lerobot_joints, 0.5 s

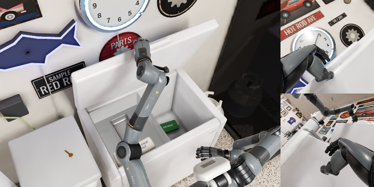R joints 26 91 -92 97 -138 -72 -166, 320 -271 69, 46 66 -59, 34 48 81, 46, tips 16 15 124, 26 78 124, 6 78 124, -15 78 121. L joints 98 16 -26 66 26 -69 33, 707 -79 725, 64 -24 -73, -68 25 -68, 35, tips 17 -17 123, 26 -70 124, 6 -68 124, -14 -67 121. Torso joints 539. Camera -89 385 1599, 53 -30 -80, -49 -87 0
{"right_j1.pos": 26.1, "right_j2.pos": 91.0, "right_j3.pos": -92.1, "right_j4.pos": 97.3, "right_j5.pos": -138.0, "right_j6.pos": -71.9, "right_j7.pos": -166.0, "right_grip.pos": 48, "right_thumb_x.pos": 16.3, "right_thumb_y.pos": 15.1, "right_thumb_z.pos": 123.6, "right_index_x.pos": 26.4, "right_index_y.pos": 77.8, "right_index_z.pos": 124.4, "right_middle_x.pos": 5.6, "right_middle_y.pos": 78.1, "right_middle_z.pos": 124.5, "right_ring_x.pos": -15.4, "right_ring_y.pos": 78.1, "right_ring_z.pos": 121.0, "left_j1.pos": 98.2, "left_j2.pos": 16.1, "left_j3.pos": -26.0, "left_j4.pos": 66.4, "left_j5.pos": 26.1, "left_j6.pos": -69.2, "left_j7.pos": 33.5, "left_grip.pos": 36, "left_thumb_x.pos": 17.0, "left_thumb_y.pos": -17.5, "left_thumb_z.pos": 123.1, "left_index_x.pos": 25.6, "left_index_y.pos": -69.6, "left_index_z.pos": 124.5, "left_middle_x.pos": 5.6, "left_middle_y.pos": -68.4, "left_middle_z.pos": 124.4, "left_ring_x.pos": -14.4, "left_ring_y.pos": -67.0, "left_ring_z.pos": 121.4, "t1.pos": 538.9}

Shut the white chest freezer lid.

{"right_j1.pos": 26.1, "right_j2.pos": 91.0, "right_j3.pos": -92.2, "right_j4.pos": 97.3, "right_j5.pos": -138.0, "right_j6.pos": -71.9, "right_j7.pos": -166.0, "right_grip.pos": 49, "right_thumb_x.pos": 16.4, "right_thumb_y.pos": 14.8, "right_thumb_z.pos": 123.6, "right_index_x.pos": 26.2, "right_index_y.pos": 77.4, "right_index_z.pos": 124.4, "right_middle_x.pos": 5.6, "right_middle_y.pos": 78.2, "right_middle_z.pos": 124.4, "right_ring_x.pos": -15.3, "right_ring_y.pos": 77.8, "right_ring_z.pos": 121.0, "left_j1.pos": 98.1, "left_j2.pos": 16.1, "left_j3.pos": -26.0, "left_j4.pos": 66.3, "left_j5.pos": 26.1, "left_j6.pos": -69.2, "left_j7.pos": 33.4, "left_grip.pos": 31, "left_thumb_x.pos": 17.0, "left_thumb_y.pos": -16.8, "left_thumb_z.pos": 123.8, "left_index_x.pos": 25.3, "left_index_y.pos": -66.1, "left_index_z.pos": 124.6, "left_middle_x.pos": 5.6, "left_middle_y.pos": -58.9, "left_middle_z.pos": 124.5, "left_ring_x.pos": -12.9, "left_ring_y.pos": -55.4, "left_ring_z.pos": 120.9, "t1.pos": 538.9}
